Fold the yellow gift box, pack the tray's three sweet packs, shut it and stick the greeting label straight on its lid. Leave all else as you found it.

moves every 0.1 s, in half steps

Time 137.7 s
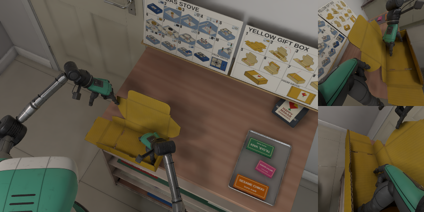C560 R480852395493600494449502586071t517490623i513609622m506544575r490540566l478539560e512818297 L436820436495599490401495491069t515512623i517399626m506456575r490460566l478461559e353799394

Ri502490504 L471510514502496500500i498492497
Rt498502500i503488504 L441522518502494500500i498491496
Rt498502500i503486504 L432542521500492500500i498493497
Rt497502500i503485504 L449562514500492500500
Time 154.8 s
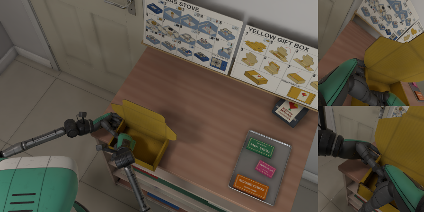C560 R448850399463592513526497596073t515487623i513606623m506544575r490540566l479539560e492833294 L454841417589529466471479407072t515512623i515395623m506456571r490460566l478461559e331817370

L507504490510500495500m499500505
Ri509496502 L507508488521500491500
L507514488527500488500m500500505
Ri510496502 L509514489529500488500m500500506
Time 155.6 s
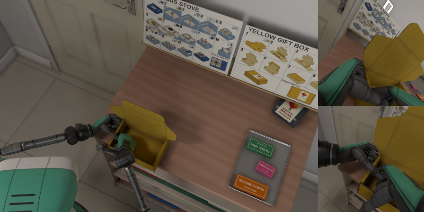C560 R448850399463592512527498596072t515488623i514606623m506544575r490540566l479539560e492833294 L454842416593526474471509405072t528513623i513393623m507458573r490460566l478461559e329813373

Lt483499500m500499506
Rt500501500i511495502 Lt481499500
Lt479499499m499498506
Rt500499500 Lt477498499i503502500
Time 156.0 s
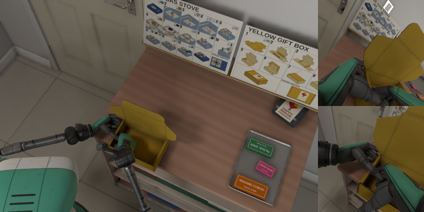C560 R448850399463592512527498596069t516490624i515606623m506544575r490540566l479539560e492833295 L454842416593526474471508405073t527514622i515394623m507458574r490460566l478461559e329813373

Rt499499500 Lt475497499
Rt499498499i510494502 Lt475496499i502502501
Ri510493503 Lt474496499i501504502
Ri510491503 Lt473497498i501505502m500498505
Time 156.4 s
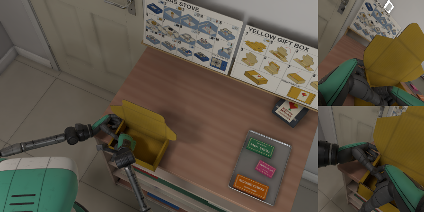C560 R448850399463592512527498596073t515486622i515605623m506544575r490540566l479539560e492833294 L454842416593526474471508405071t525512623i516395624m506458574r490460566l478461559e329814372

Rt500502501i509490503 Li501507502
Rt500503501i509490503 Lt474498498i500506502m500498505
Ri509490503 Lt473498497i501506501
Rt500501500i509490503 Lt472498497i501505501
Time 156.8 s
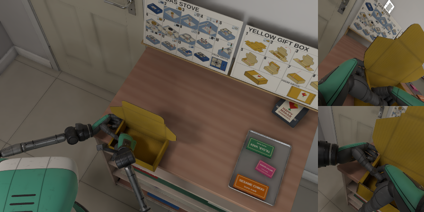C560 R448850399463592513527498596069t515489623i515602624m506544575r490540566l479539560e492833294 L454842417593526474471507404068t523512623i516401625m506457574r490460566l478461559e329815372

Ri509489503 Lt472498497i501504501
Rt501499500 Lt476499497i500503501m499498505
Rt500499500
Lt473497497i501503501
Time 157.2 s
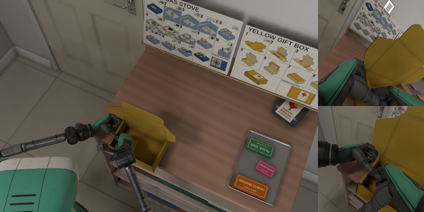C560 R449849399463592513527497596069t515487623i516599625m506544575r490540566l479539560e492833295 L454842417593526474471507404067t522512623i515403626m506456574r490460566l478461559e329815372

Lt473498497
Lm500499504
hold
Ri508492502 Lt473497497m500500504
hold
Rt500501500 Lt472496497m501500504
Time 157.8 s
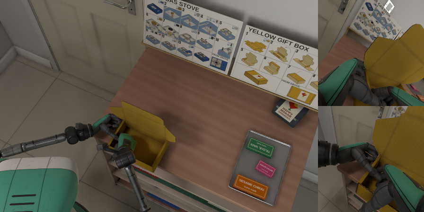C560 R449849399463592513527497596069t515487623i516599625m506544575r490540566l479539560e492833294 L454842417593526474471507404068t521513623i516404626m506456574r490460566l478461559e329815371

Lt472497496i501501500
Rt500501500
Ri507493502 Lm500500504
Lt474498496i500501500
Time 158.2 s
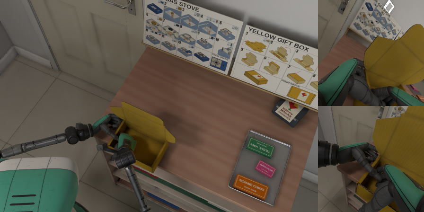C560 R449849399463592513527497596068t515488623i516598626m506544575r490540566l479539560e492833294 L454842417593526474471507404067t519512623i516404626m507456574r490460566l478461559e329815371

Rt500499500 Lt476498496
Li500502501
Lt477499496
Lt482500497m499500504
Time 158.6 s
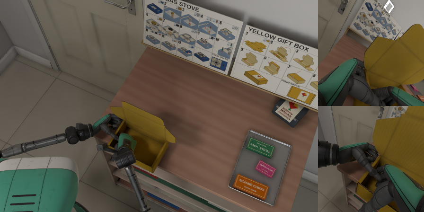C560 R449849399463592513527497596069t515487623i516598626m506544575r490540566l479539560e492833294 L455842417593526474471508404067t518512623i515403626m507457574r490460566l478461559e329815371

Rt500501501 Lt479499497
Lt485500498i501502500
Rt500502501 Lt481498498i501501500
Rt500504502 Lt487499498
